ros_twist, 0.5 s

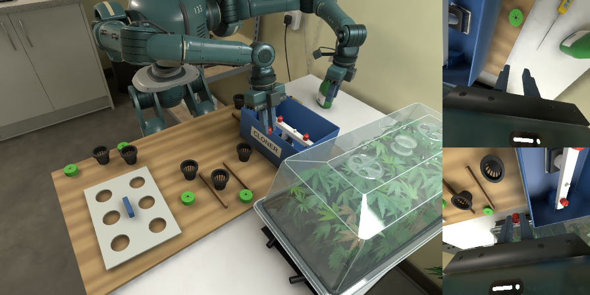R 550 51 175, 34 1 -94, 0 100 1, 15. L 517 359 164, -2 1 -100, -28 96 2, 28. Base. Camera 1003 -400 681, -61 39 -68, 53 85 1

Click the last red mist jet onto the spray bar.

right_twist: {linear: {x: -0.017, y: 0.206, z: -0.039}, angular: {x: 0.00, y: 0.00, z: 0.47}}
right_gripper: {position: 0.000}
left_twist: {linear: {x: 0.000, y: 0.000, z: 0.000}, angular: {x: 0.00, y: 0.00, z: 0.00}}
left_gripper: {position: 0.028}
cmd_vel: {linear: {x: 0.000, y: 0.000}, angular: {z: 0.000}}
